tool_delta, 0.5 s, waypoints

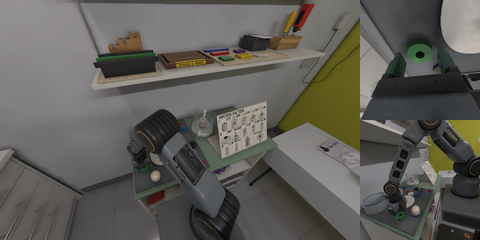R -221 708 351, 0 100 -1, 95 0 32, 73. Base. Camera 744, 0 68 73, 100 0 0

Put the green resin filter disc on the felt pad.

R500500513500500500500 B500500500
